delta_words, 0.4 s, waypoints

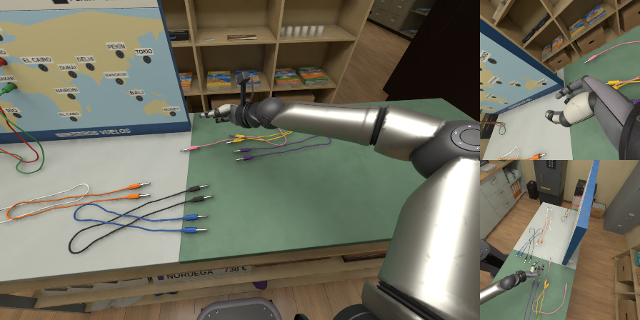R -97 313 446, -99 16 -1, 7 48 87, 17, tips 12 18 104, 13 60 106, 5 37 62, -8 33 55. Base. Head -6 49. Camera 488, 0 75 66, 100 0 0

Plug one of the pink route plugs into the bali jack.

R left 15 down 50 away 25 tipaway 19 ccw 19 tipright 19 close 1t500501501i500500500m499500500r500500500 B500500500
